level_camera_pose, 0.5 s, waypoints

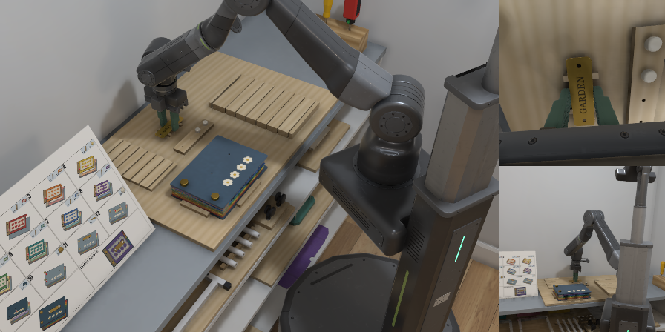R -228 1129 1340, 1 100 0, 85 -1 -52, 29. Base. Camera 1961, 0 69 72, 100 1 0
R443782585501600500585499448029 B500500500

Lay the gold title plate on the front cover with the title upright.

R446773581501600500585499448025
